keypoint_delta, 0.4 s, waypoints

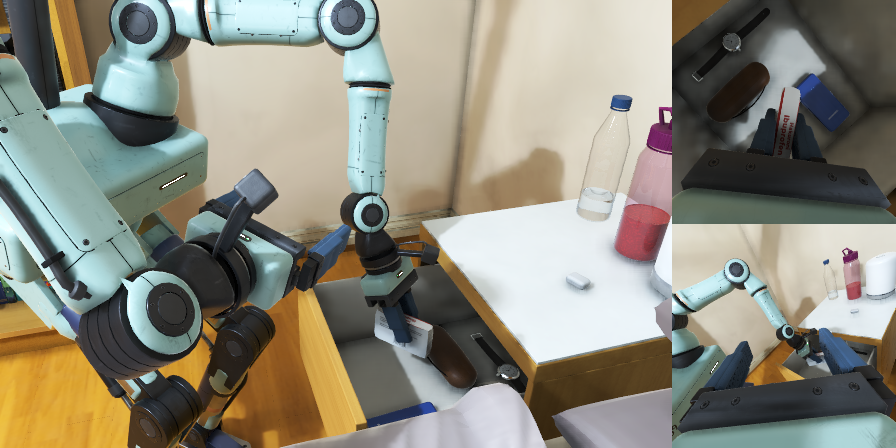R -42 291 513, 43 13 90, 86 24 -44, 94. L 124 655 764, 35 91 -24, -57 0 -82, 26. Camera 787, 0 50 86, 100 0 0

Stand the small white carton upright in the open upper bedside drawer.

L499578501503499503498499495
